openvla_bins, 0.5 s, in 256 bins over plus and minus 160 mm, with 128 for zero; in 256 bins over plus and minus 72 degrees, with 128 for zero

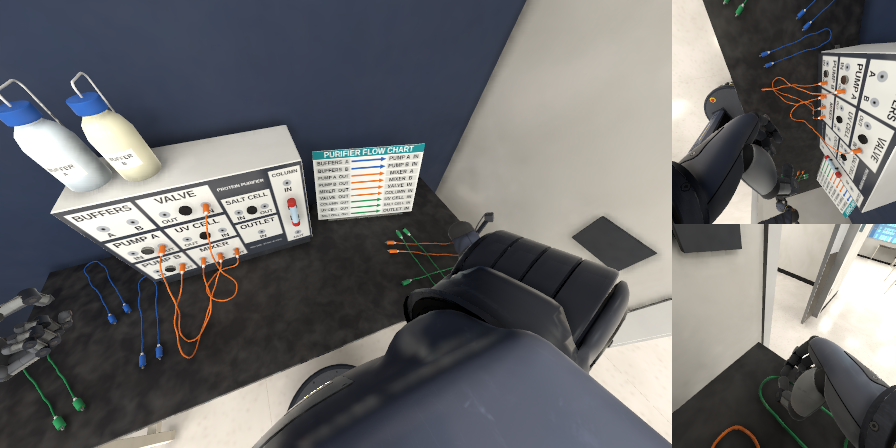R 524 151 800, 35 35 87, 60 63 -50, 0, tips 17 38 107, 19 51 108, 6 45 63, -10 41 57, -22 41 51. L -429 127 356, 59 -44 68, 23 -72 -66, 21, tips 17 -22 107, 17 -72 108, 6 -43 74, -10 -40 66, -21 -39 59. Base. Head -36 52. Camera 763, 0 -62 -78

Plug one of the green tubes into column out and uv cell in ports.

114 59 107 128 128 128 1 128 128 128 128 128 128 128 128 128 128 129 127 128 129 127 128 128 128 128 128 128 56 128 128 128 128 128 128 128 128 128 128 128 128 128 128 128 128 128 128 128 128
